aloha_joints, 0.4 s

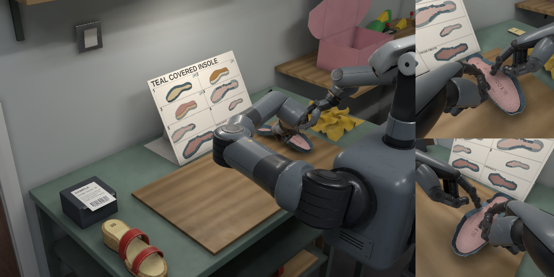R joints 50 103 -64 104 138 -45 -15, 503 -374 57, -23 42 -88, 94 33 -9, 0, tips 35 77 94, 30 111 120, 6 40 64, -13 38 59. L joints 87 12 -76 71 -117 51 -95, 501 -286 65, -18 -44 -88, -98 19 10, 0, tips 35 -77 95, 30 -110 120, 6 -40 65, -13 -38 59. Torso joints 571. Base. Camera -291 918 887, 61 -61 -50, -70 -71 1
[1.522, 0.213, -1.333, 1.242, -2.035, 0.898, -1.666, 0.00, 0.035, -0.077, 0.095, 0.030, -0.110, 0.120, 0.006, -0.040, 0.065, -0.013, -0.038, 0.059, 0.870, 1.791, -1.125, 1.807, 2.411, -0.792, -0.267, 0.00, 0.035, 0.077, 0.094, 0.030, 0.111, 0.120, 0.006, 0.040, 0.064, -0.013, 0.038, 0.059, 0.571, 0.000, 0.000, 0.000]

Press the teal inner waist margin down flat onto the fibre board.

[1.478, 0.193, -1.308, 1.031, -1.920, 0.827, -1.918, 0.00, 0.035, -0.078, 0.094, 0.030, -0.110, 0.121, 0.006, -0.039, 0.065, -0.013, -0.038, 0.059, 0.873, 1.775, -1.132, 1.796, 2.384, -0.809, -0.242, 0.00, 0.035, 0.077, 0.094, 0.030, 0.108, 0.121, 0.006, 0.040, 0.064, -0.013, 0.038, 0.059, 0.570, 0.000, 0.000, 0.000]
